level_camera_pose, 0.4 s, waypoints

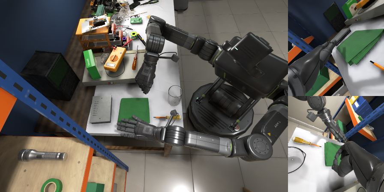R -25 664 428, -2 100 -2, -45 -2 -89, 0, tips 18 36 106, 19 53 108, 6 44 66, -10 41 59, -22 41 53. L -79 763 252, -35 93 12, 88 37 -30, 30, tips 56 -104 75, 27 -144 97, 4 -153 102, -18 -145 98, -39 -121 88. Camera 1530, -6 86 51, 100 7 0
R494666357498600498455498411000t500500500i500500500m500500500r500500500l500500500 L480691313465593512588537470030t500500500i500500500m500500500r500500500l500500500

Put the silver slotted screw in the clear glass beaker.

R511667356499600499470499405000t501504498i501496498l501499500 Lt500500499i500501499l499498497
